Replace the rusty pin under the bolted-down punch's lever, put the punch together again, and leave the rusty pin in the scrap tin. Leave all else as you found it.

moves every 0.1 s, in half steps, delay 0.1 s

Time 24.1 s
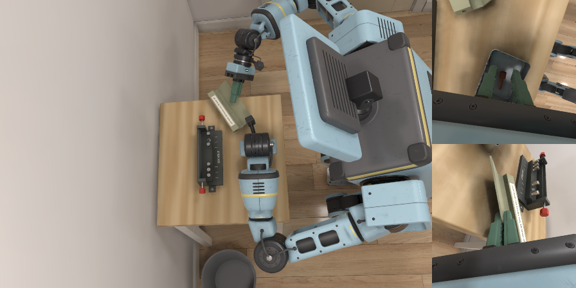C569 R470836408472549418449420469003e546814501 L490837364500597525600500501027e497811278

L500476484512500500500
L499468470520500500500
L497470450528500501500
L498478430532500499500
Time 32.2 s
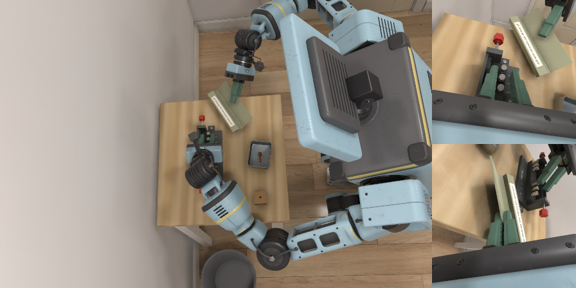C569 R470835406471550418448420470003e545813500 L448825374500565576600500500028e498816280

R499452438498520502500 L494470432
R498444422498524500500 L492484408
R492444416500526500500 L490492398
R478456411502528500500 L491498392
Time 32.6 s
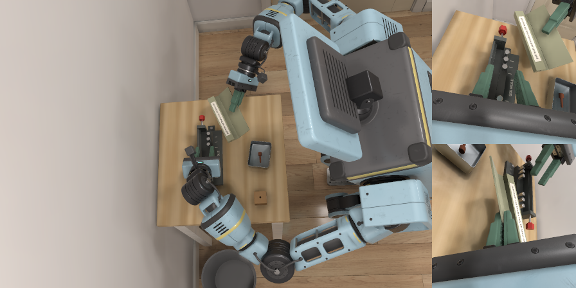C569 R469824391457550425444420478003e534816494 L446821356500565576600500500037e501815269

R464470409502532502500 L491498390
R454482407502532502500 L490500396502500498500
R450490409502530502500 L492504406
R456496421502526502500 L492516428
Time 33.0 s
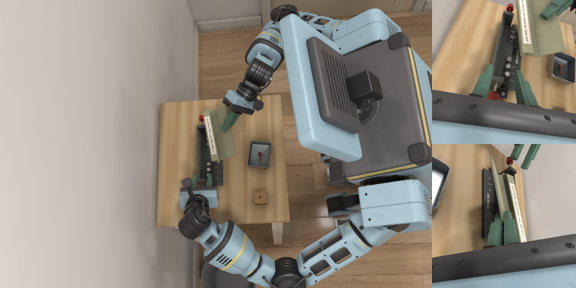C569 R462820373443551436442420488003e518823478 L445821336500564577600499500037e506814260

R465500439502522500500 L493528454
R479506463502512500500 L495524478
R490510486 L496516492
R496508498500502502500 L498508498
